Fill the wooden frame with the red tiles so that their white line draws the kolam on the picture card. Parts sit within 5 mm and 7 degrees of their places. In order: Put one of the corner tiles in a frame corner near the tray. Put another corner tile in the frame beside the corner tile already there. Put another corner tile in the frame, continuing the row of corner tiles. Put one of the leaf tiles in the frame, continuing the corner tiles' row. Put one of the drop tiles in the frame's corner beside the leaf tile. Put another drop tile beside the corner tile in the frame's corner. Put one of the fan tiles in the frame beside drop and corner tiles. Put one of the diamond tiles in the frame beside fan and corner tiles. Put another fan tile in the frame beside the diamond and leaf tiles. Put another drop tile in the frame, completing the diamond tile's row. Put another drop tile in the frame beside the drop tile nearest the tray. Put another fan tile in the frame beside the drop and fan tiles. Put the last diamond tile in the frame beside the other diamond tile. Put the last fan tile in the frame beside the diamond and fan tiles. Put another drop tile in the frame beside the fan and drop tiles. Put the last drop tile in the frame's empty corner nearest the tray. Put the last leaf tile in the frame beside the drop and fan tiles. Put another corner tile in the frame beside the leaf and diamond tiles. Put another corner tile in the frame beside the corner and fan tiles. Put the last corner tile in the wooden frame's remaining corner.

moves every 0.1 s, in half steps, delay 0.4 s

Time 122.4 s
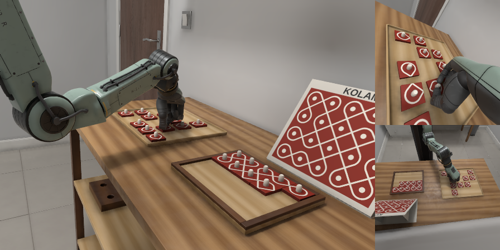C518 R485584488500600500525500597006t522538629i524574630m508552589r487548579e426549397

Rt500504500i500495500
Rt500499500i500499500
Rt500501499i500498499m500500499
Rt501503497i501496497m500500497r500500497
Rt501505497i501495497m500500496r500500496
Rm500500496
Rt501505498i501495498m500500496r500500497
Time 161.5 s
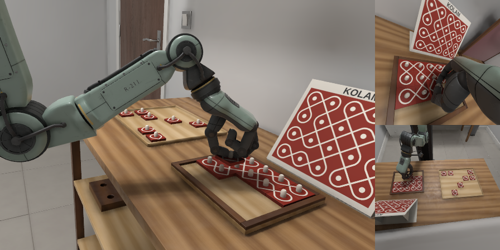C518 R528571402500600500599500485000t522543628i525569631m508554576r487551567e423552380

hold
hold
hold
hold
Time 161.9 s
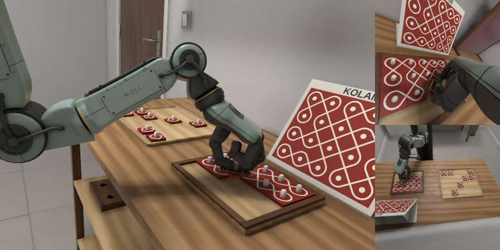C518 R530575396500600500597500476000t522543628i525569631m508554576r487551567e423552379

hold
R501512501500502494500
R501522501502502490500
R499524501
R500520500
R500516500
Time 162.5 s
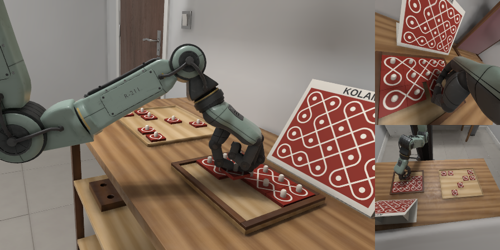C518 R529576396500600499597500476000t522543628i525569631m508554576r487551567e422552379

R501510501
R501506504
R501502507
hold
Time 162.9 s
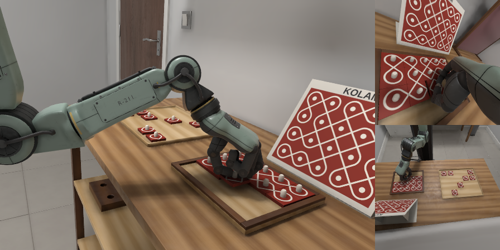C518 R530580397504600500597496476000t522543628i525569631m508554576r487551567e418553378

R501500501
hold
hold
Rt501503499
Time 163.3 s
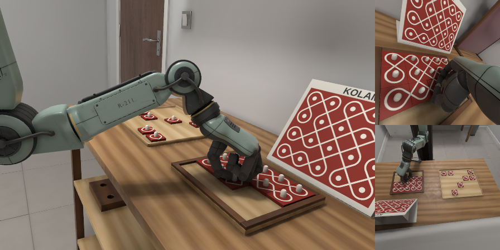C518 R530582397504600500597496476000t522543628i525569631m508554576r487551567e418553378

Rt500501499i500498499
Rt500499500i500501500
hold
Rt500499500i500501500
Ri500501500
Rt500497500i499503500
Ri500503500
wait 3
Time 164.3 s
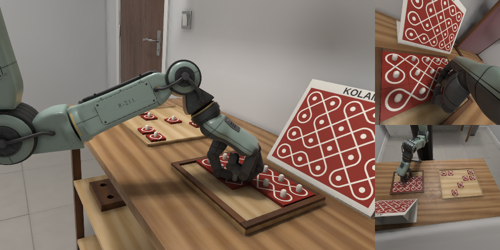C518 R530582398505600500597496476003t522541628i525570631m508554576r487551567e418553378

R499494501
R499484501
R500472506500498500500t500501500m500499505r500498505
R497466514i499501500m500498509r500497507
R487466536500498503500m500498509r500497508
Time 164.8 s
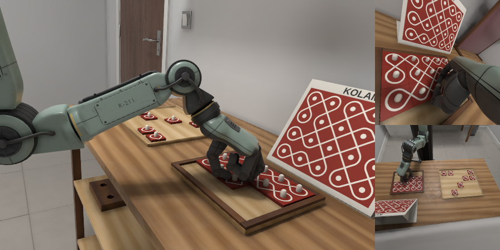C518 R530582398504600500597496476006t522538628i525573631m508554576r487551567e418553378

R479470560498496504500m500500507r500499507
R472478579498492504500t500499500m500500505
R468486592500492503500r500501503
R466492596500492503500m500500502
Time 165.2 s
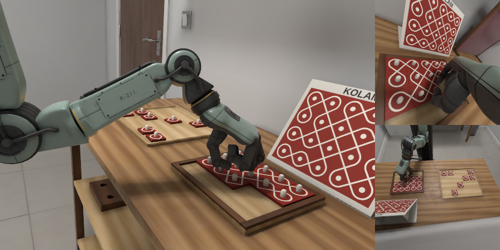C518 R529576400504600500597496477005t522539628i524574631m508552583r487548573e420553379

R466496596501492504500r500500501
R467498595501492504500
R467498595501492504500
R466500596501492501500
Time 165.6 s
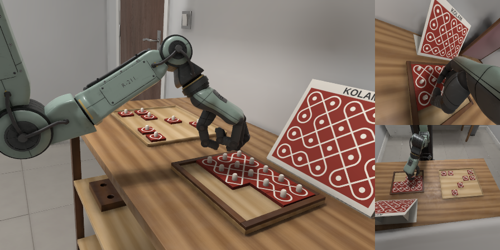C518 R523571418503600500598497482006t522539628i524574631m508552589r487548579e422552383

R467500598501492501500
R466500596501492501500
R466498596501492501500
R466500596501492501500
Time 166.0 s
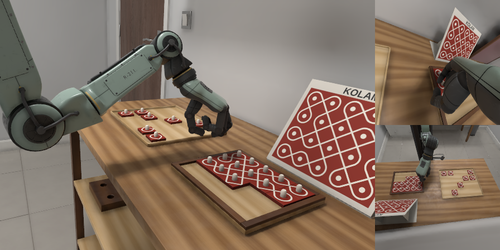C518 R515571439500600499599500487006t522538628i524574631m508552589r487548579e424551389

R467498598503492500500
R467498595503492500500
R467500595501492501500
R467502595500492500500
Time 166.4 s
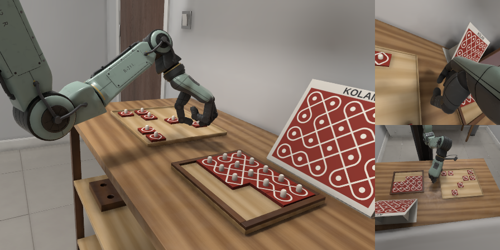C518 R508571461500600499600500493006t522538628i524574631m508552589r487548579e425549398

R466502596501492499500
R466506596503492500500
R468512592501492501500
R474518578501494501500
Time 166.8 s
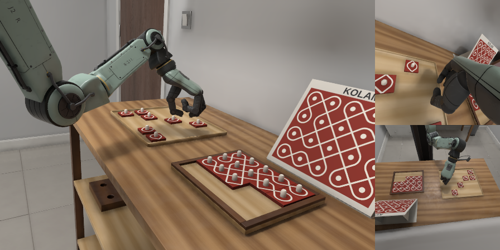C518 R500571482500600499600500499006t522538628i524574631m508552589r487548579e427545409

R479522560503496500500
R486522538503496500500
R492520518
R498512507
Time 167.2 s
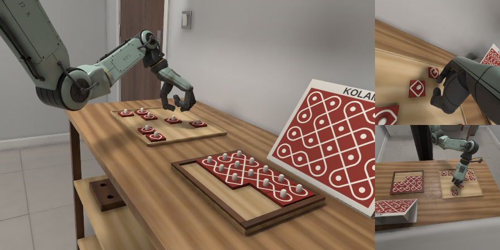C518 R493573503500600499600500504006t522538628i524574631m508552589r487548579e427540421

R501508501
hold
hold
hold
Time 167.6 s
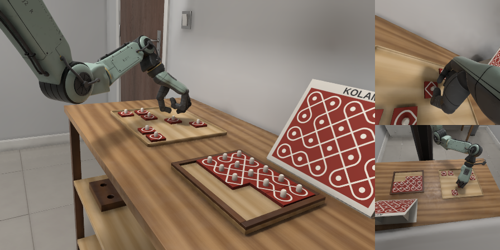C518 R490578510500600500600500506006t522538628i524574631m508552589r487548579e427537426

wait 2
R499508501
R499516501
R499522499499500499500
R499520499
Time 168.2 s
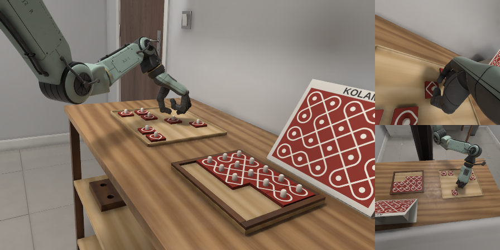C518 R490578510500600500600500506006t522538628i524574631m508552589r487548579e427537426

R500514500
R500508500
R500504500
R500502500
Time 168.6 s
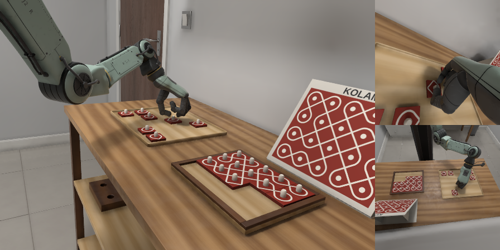C518 R490581510500600500600500506006t522538628i524574631m508552589r487548579e426537426

hold
Rt500501500i500498500
Rt500504500i500495500
hold
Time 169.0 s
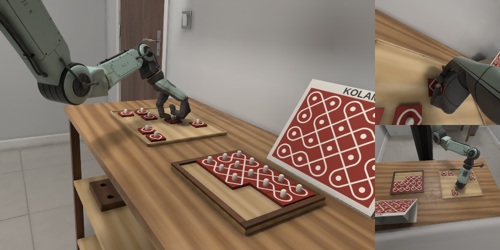C518 R490584510500600500600500507006t522538628i524574631m508552589r487548579e426537426

Rt500504500i500495500
Rt500498500i500495500
Rt500500499i500498499
Rt501503498i501497498m500500497r500501497
Rt501506497i501497497m500500496r500500496
hold
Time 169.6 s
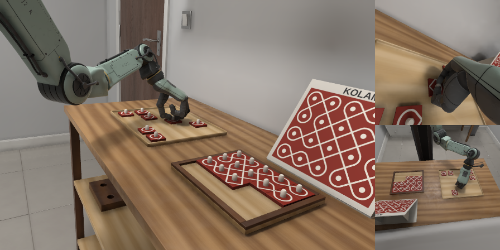C518 R490584511500600500600500507000t522542629i524570631m508552589r487548579e426537426

Rt501506498i501495498m500500496r500500497
Rm500500496r500500497
Rm500500496r500500497
Rm500500496r500501497
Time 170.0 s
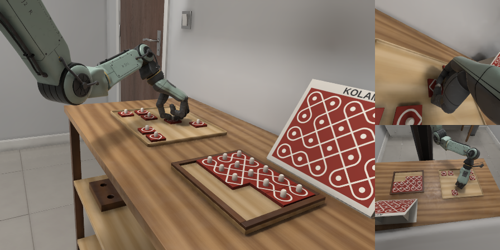C518 R490584510500600500600500507000t522541628i525568630m508552587r487549577e426537426

R500498500m500500496r500501497
R500492500
R501484499m500501497r500501497
R503472492
